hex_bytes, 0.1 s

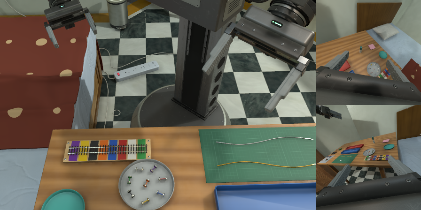R -246 544 728, 44 21 -87, -90 11 -42, 110. L 133 347 337, -57 57 -60, -73 -1 69, 110. Camera 1514, 0 76 64, 100 0 0

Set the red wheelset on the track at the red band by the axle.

81C7FE7FA8008008000007FA7FE805800800800000
